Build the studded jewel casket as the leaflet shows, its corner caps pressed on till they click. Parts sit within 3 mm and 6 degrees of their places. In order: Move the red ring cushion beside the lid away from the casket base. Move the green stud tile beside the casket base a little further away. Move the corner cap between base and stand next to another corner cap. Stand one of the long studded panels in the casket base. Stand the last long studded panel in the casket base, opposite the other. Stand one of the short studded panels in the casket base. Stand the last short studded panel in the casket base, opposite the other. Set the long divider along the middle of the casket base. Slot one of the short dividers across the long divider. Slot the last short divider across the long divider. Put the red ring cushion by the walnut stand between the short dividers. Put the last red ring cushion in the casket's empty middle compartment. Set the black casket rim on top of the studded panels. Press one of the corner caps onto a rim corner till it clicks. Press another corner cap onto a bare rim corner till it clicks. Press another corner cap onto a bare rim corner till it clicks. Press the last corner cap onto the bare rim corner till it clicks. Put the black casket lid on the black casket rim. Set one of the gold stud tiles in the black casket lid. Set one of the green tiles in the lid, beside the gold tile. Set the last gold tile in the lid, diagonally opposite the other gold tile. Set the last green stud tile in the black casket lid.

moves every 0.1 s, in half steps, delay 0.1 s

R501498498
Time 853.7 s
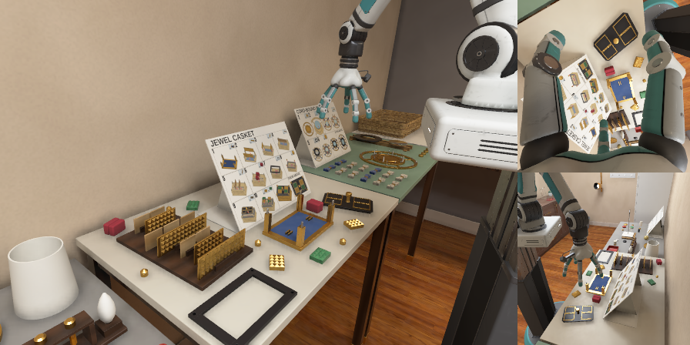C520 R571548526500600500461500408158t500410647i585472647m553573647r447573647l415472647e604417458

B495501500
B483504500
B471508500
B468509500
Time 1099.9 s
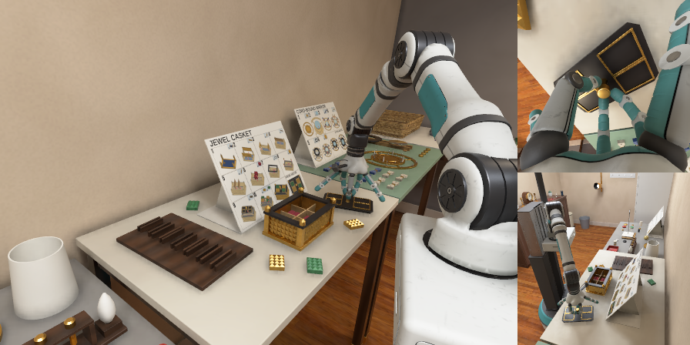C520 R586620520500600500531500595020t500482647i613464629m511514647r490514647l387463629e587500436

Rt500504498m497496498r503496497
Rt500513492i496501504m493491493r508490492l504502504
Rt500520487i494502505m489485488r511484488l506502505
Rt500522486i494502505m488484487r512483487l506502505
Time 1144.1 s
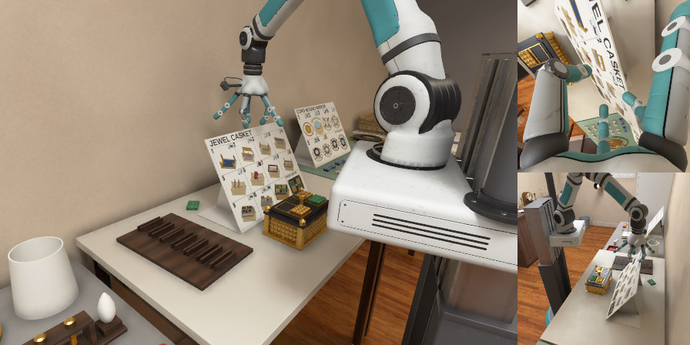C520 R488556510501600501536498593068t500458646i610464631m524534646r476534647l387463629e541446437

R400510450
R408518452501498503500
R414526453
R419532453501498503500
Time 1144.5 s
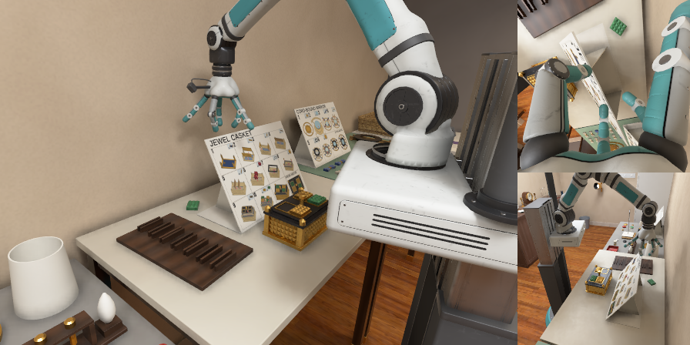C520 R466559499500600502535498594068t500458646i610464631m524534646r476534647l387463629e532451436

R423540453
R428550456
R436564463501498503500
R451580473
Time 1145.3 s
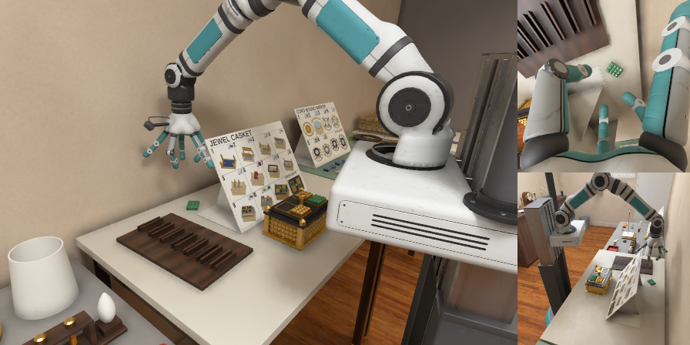C520 R442588487500600501532499595068t500458646i610464631m524533646r476534647l387463629e512469440

R513568530499490502500
R517564535500490500500
R518562537500490500500
R520560538500490500500
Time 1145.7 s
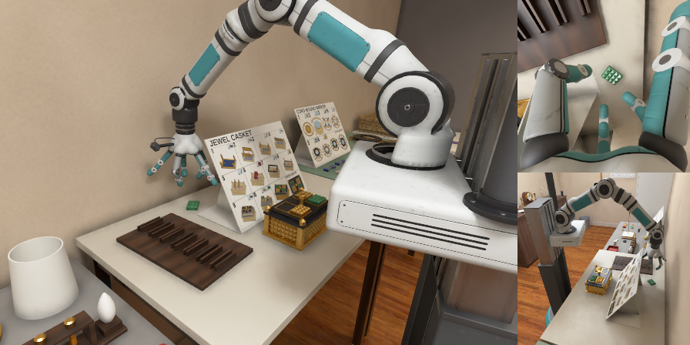C520 R445603493500600501525499597068t500458646i610464631m524533646r476534647l387463629e509478446

R521558537500490500500
R515546527500492500500
R511532517500496500500
R505514507
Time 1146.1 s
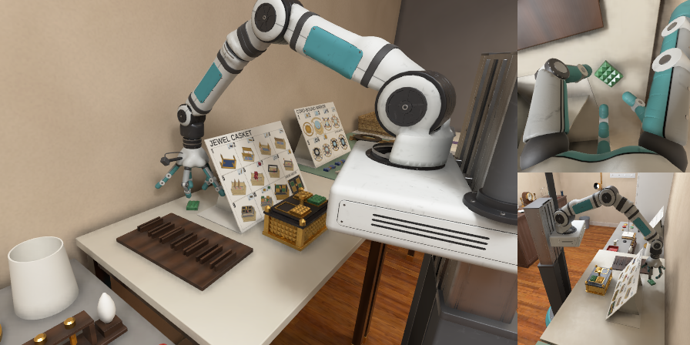C520 R448615500500600500519500598068t500458646i610464631m524533646r476534647l387463629e509486451

R504504502
hold
hold
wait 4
R500508500
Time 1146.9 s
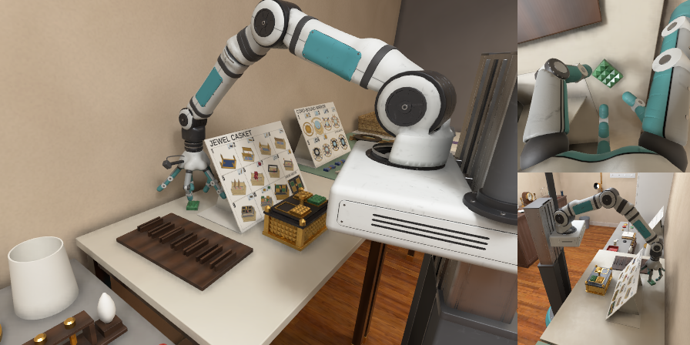C520 R448616501500600500519500598068t500458646i610464631m524533646r476534647l387463629e508487452

R502522501
R502538501
R502548501
R502540501
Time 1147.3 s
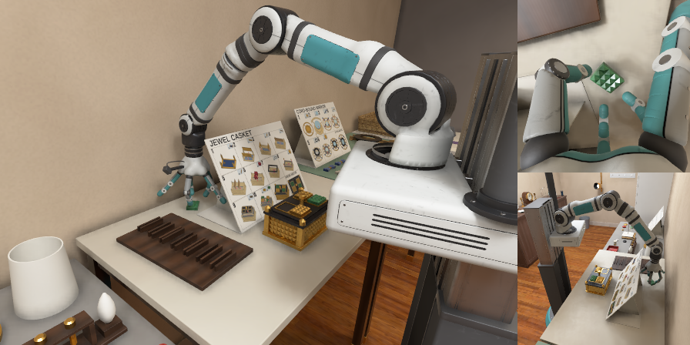C520 R448624501500600500519500598068t500458646i610464631m524533646r476534647l387463629e507492453

R502526501
R503512499
hold
hold
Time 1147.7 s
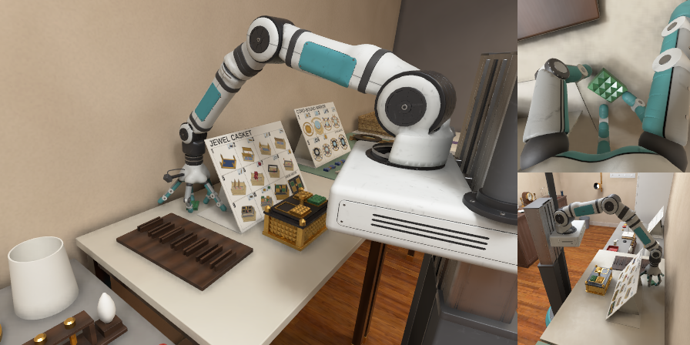C520 R448627502500600500519500598068t500458646i610464631m524533646r476534647l387463629e506495454

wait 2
Rt500503500i502499498m498498500r502497500
Rt500506500m496495500r504494500
Rt500509500m494492500r506492500
Rt500510500m494491500r506491500
Rt500511500m501501500r506491500
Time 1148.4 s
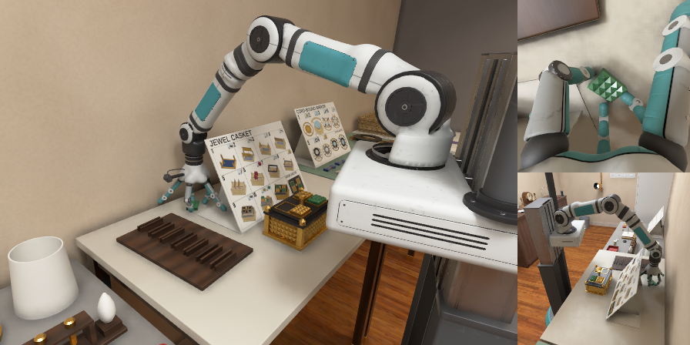C520 R448627502500600500519500598053t500465646i611464631m520528647r480528647l387463629e506495454

Rt500502499m499498499r500499499l501500501
Rt500504497i499501501m496493497r501499498l504501503
Rt500506496i496502504m492488495r502497497l507502506
Ri493502506m493490496l506502505
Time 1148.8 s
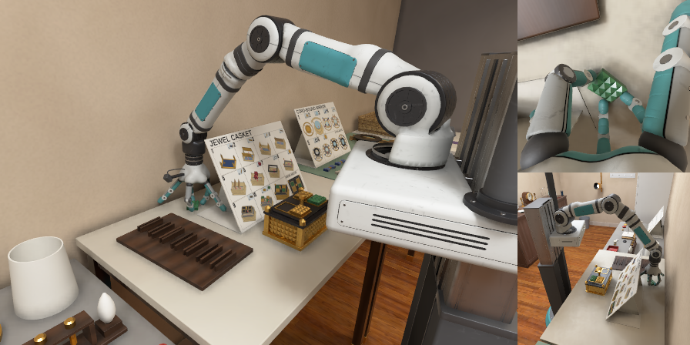C520 R448627502500600500519500598047t500468646i609465633m520529647r484522645l391464632e506495454

Rt500510496i493502505m493489496r503496498l506502505
Ri494502504m494489496l506502505
Ri496501503l506502505
Ri494502504m495488496l506502504
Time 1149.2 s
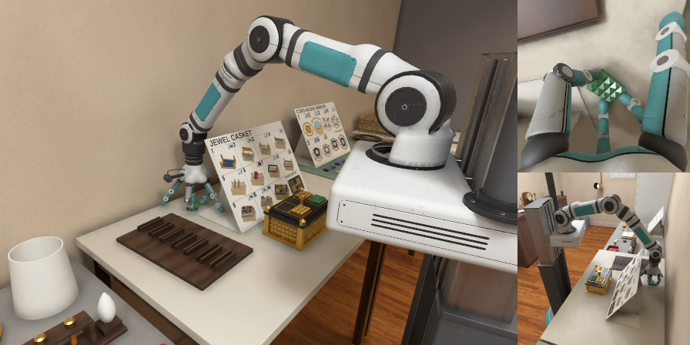C520 R448627502500600500519500598045t500468646i601467639m519529646r484521644l397466637e506495454

hold
Ri498501501
Ri498501501r502499500l504502502
R502498501i498501501l505502503
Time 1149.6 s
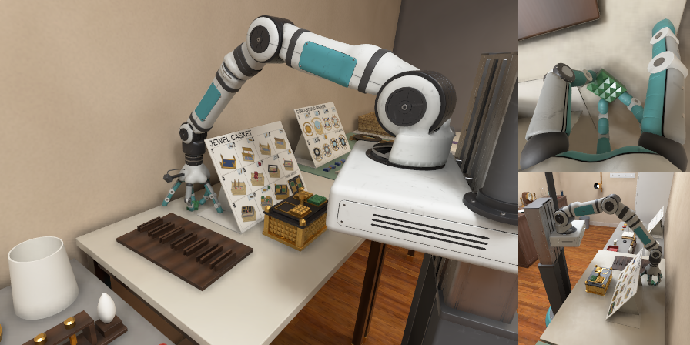C520 R448627502500600500519500598045t500468646i597469642m520529647r485520644l403468641e506495454

Ri497501502l505502503
Rt500509497i497501502r503499499l505501502
hold
R503494499
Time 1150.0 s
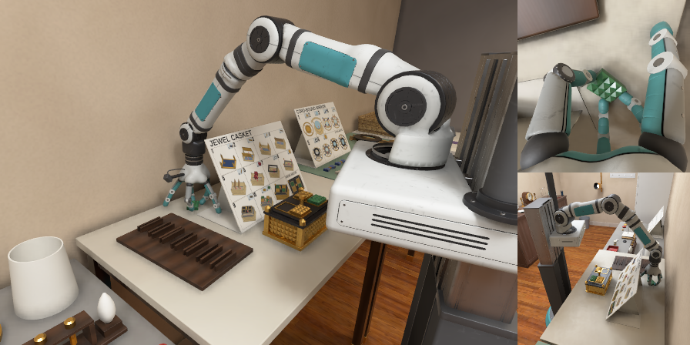C520 R448627502500600500519500598045t500469646i594470644m520528647r485521644l409470644e506495454

R503482499m494488495l502501501
R501468494500498500500
R497448473500488500500
R492436448500478500500
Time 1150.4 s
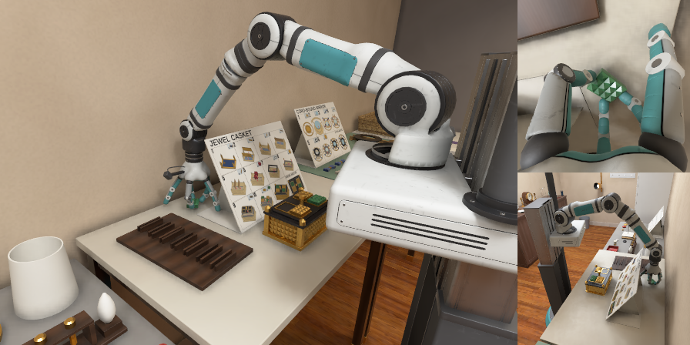C520 R448623501500600500517500598045t500468646i593470644m520528647r486521644l411471645e507490452

R485434419500468500500
R483442397498458499500
R482446387498454499500
R484446388500452500500
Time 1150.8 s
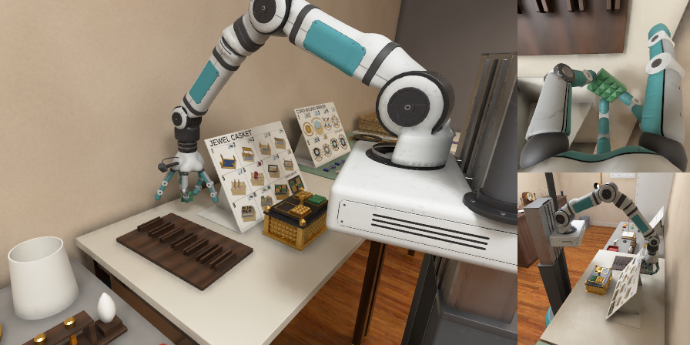C520 R445610483500600500491500600045t500468646i593470644m520528647r486521644l411471645e507475440

R494442390500444500500
R511438397498436499500
R540432415498428499500i501500499m494487495r502500499
R569430437498420499500
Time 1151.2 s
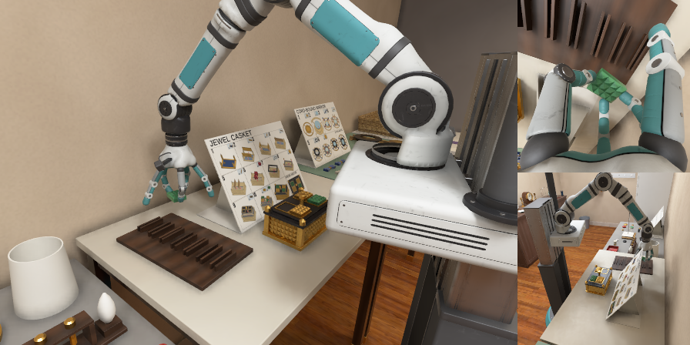C520 R447596458500600501444499583045t500468646i593470644m521528647r486521644l411471645e513461427

R593436467498418499500
R609444493498422499500i498500501
R616450513499428497500
R618454521499432497500
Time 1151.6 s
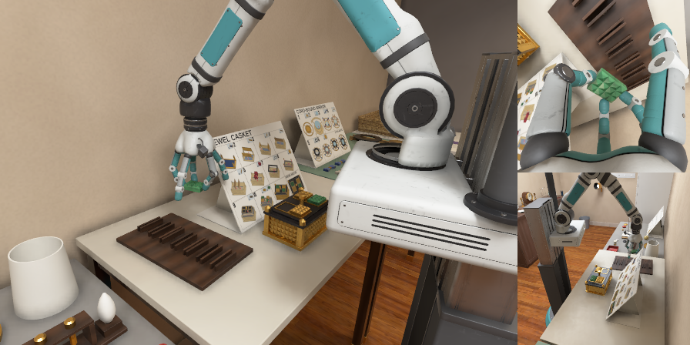C520 R465585454499600500410499544045t500468646i593470644m521528647r486521644l411471645e530446422

R618458526499434497500
R619458529498434499500
R620456527500434500500
R620458527501434498500
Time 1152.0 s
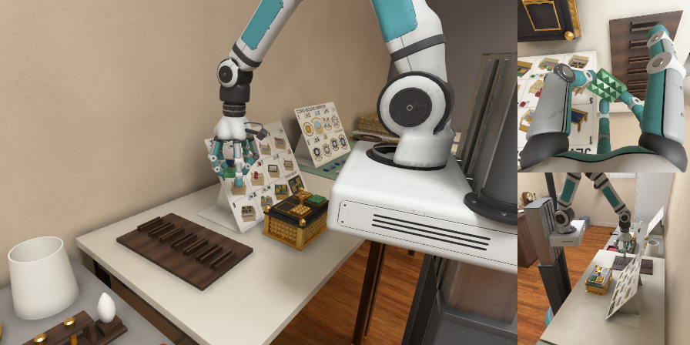C520 R492575460499600500401499490045t500468646i591470645m521528647r486521644l411471645e548437417

R620470527501434498500
R615488527501434498500m492488495r501500500
R598524522501446498500
R573558517500460496500
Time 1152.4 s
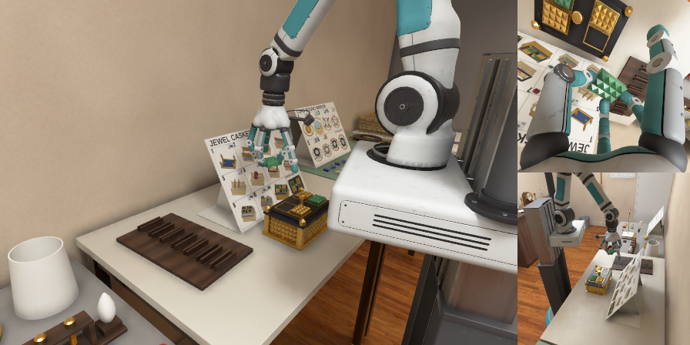C520 R513572464498600500413499450045t500468646i591470645m521528647r486521644l411471645e560434413

R543582512500476496500
R521592507501488498500
R510592503
R504586500
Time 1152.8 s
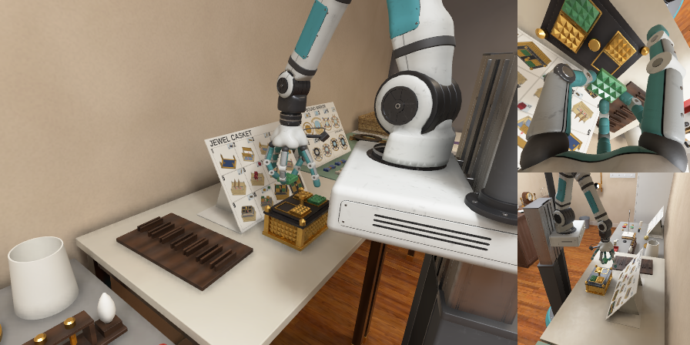C520 R521589466500600500422500437045t500468646i591470645m520528647r486521644l411471645e551440427

R502566501
R502542501
R502518501t501509496m492487494r501500500
hold
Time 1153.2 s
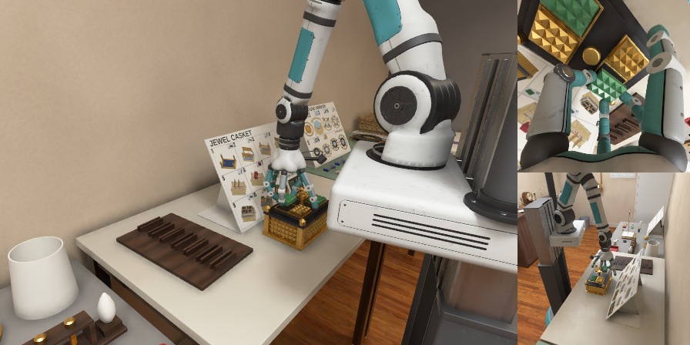C520 R522602466500600500422500437045t500468646i591470645m520528647r486521644l411471645e544445436

hold
hold
hold
hold
R502498496500502500500
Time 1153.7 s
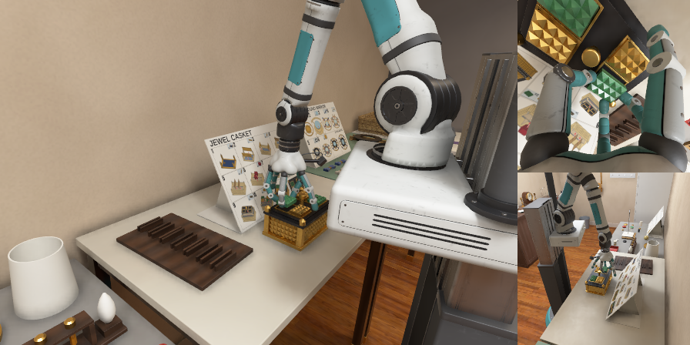C520 R522602466500600500422500437045t500469646i591470645m520528646r485521644l411471645e544445436

R503500495500504500500
R503506495500504500500
R502512496
R502514501
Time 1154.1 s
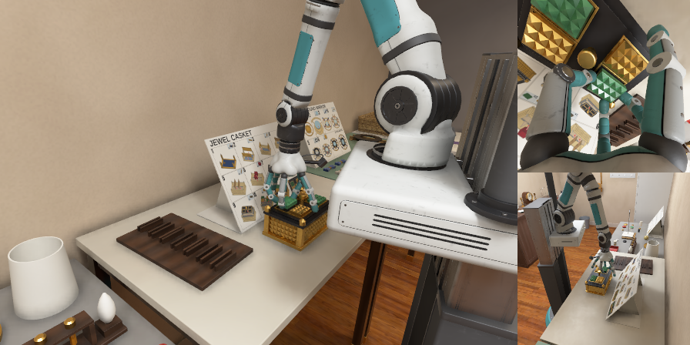C520 R522604465500600500421500439045t500469646i591470645m520528646r485521644l411471645e543446437

R502512501
Rt501509497m493486495r500501500
Rm495488496
hold
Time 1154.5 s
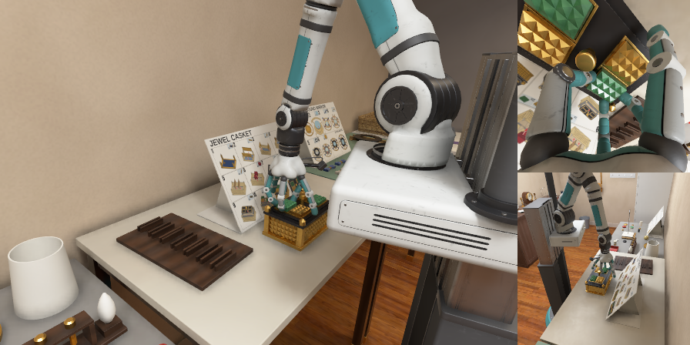C520 R522605466500600500421500439046t500468646i591470645m519528646r485522645l411471645e542447438

hold
Rt500505498m498494498
Rt500500499m500499500
Rt500499500m500501500r499500500
Rm500501500r499501500
Rt500499500m501501500
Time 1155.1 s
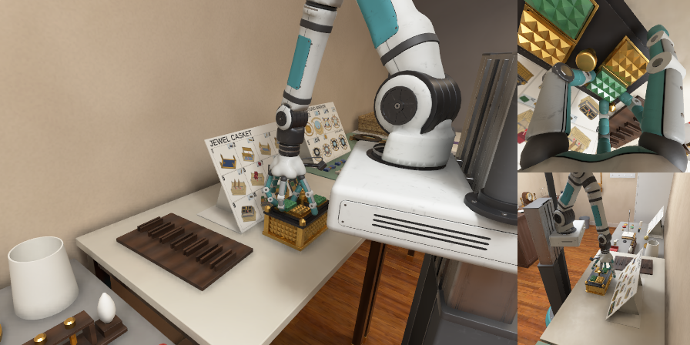C520 R522605466500600500421500439048t500466646i591470645m520529646r484522645l411471645e542447438

Rm501502500r499502500
Rt500497500m502503501r498503500
Rm502503501
R503500499t500497500
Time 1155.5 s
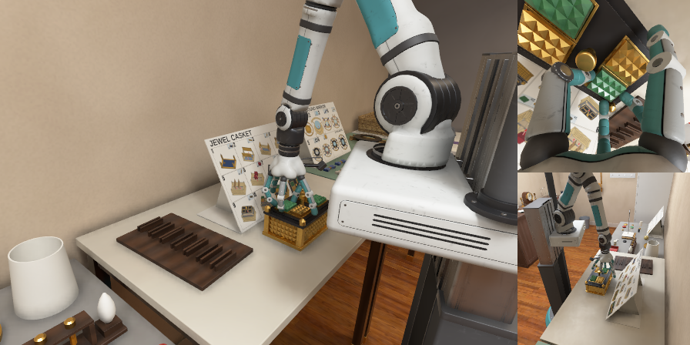C520 R522605466500600500421500439053t500465646i591470645m522531646r482525645l411471645e542447438

R503500499m500499500
Rm499498500
Rt500498500
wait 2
R503484499t500498501
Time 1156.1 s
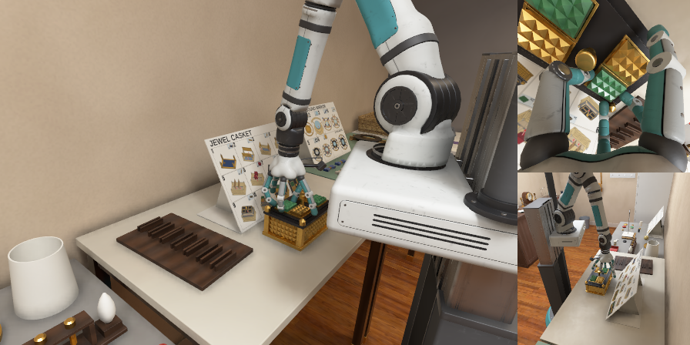C520 R521606466500600500421501439053t500464646i591470645m521530646r482525645l411471645e542447438

R503464499
R503434499i501500499l498499499
R503408499t500501500i511496493r498503501l488496493
R502386501t500501500i513496492m501501500r497504501l487496492
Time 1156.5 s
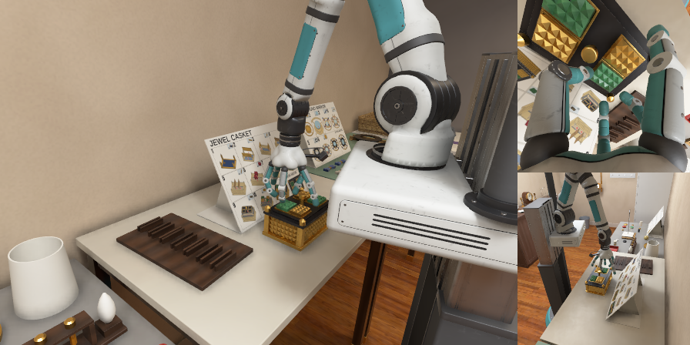C520 R522590465500600501421500439055t500462647i597468641m521530646r481527645l405469642e550440428

R501384498i514495490r497504501l487496492
R501414498i512496491r498503501l489497493
R500458500t500498500i509497493m502501500r498503501l492497494
R501498503t500494500m503504500r496505501l492497494
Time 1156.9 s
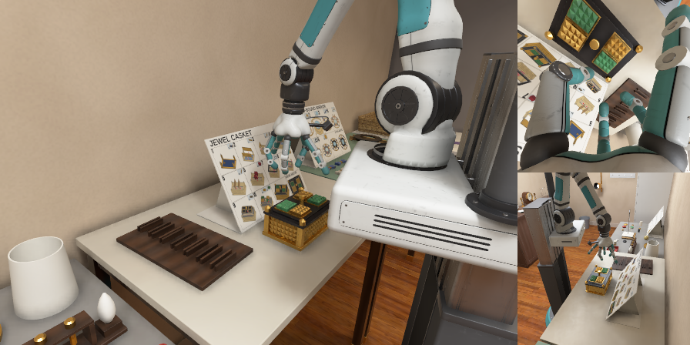C520 R522575465500600501421500439059t500463647i611464631m522531646r478530646l393465634e561434413

R501522503t500491500i502500498m505507500r494507500
R500520500t500490500i501500499m506509500r493509500
Rt500490500i502500498m507509500r493509500
Ri503499497l499500499
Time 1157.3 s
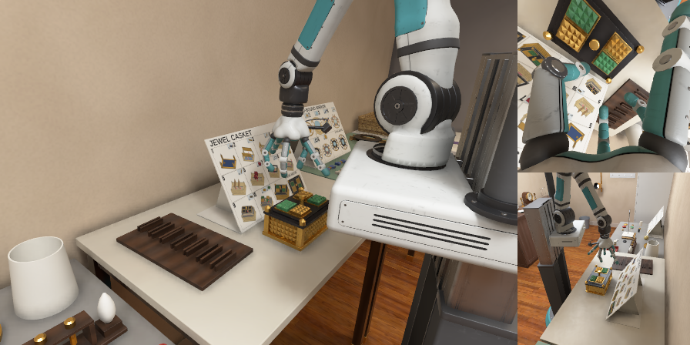C520 R522578465500600500421500439082t500451647i611464631m528539646r471539646l388463630e559435416

R502498501
hold
R502500501
hold
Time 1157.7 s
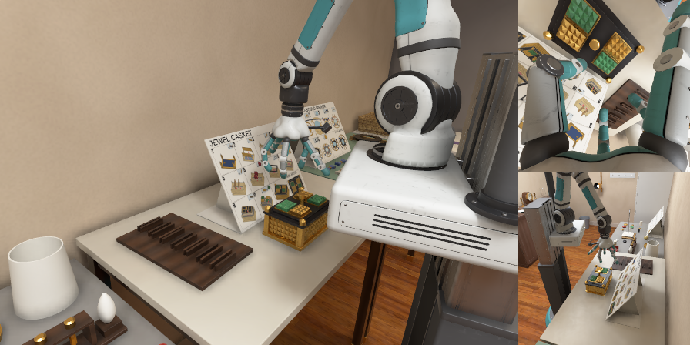C520 R522578466500600500421500439089t500448647i611464631m531542646r469542646l387463629e559435416

hold
hold
hold
hold
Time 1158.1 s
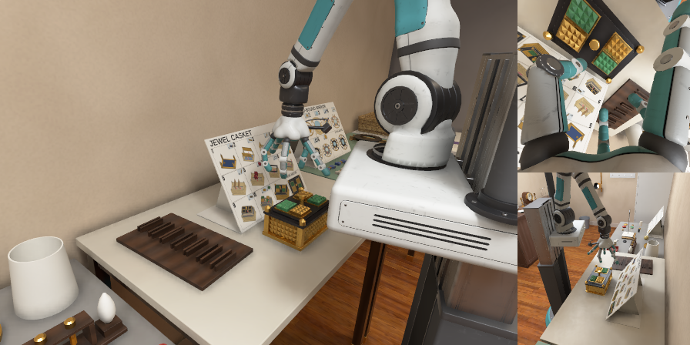C520 R522578465500600500421500439089t500448647i611464631m531543646r469542646l387463629e559435416

hold
hold
hold
hold
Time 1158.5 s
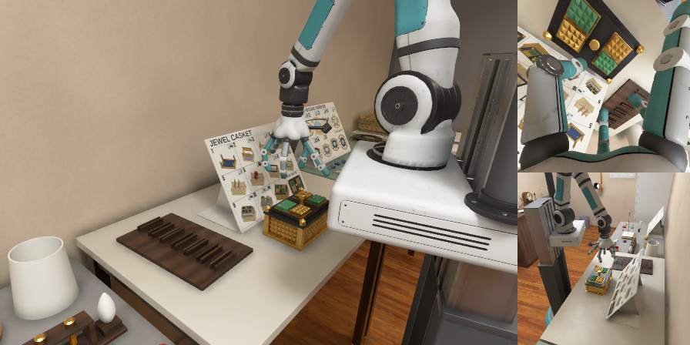C520 R522578465500600500421500439089t500448647i611464631m531543646r469542646l387463629e559435416

done
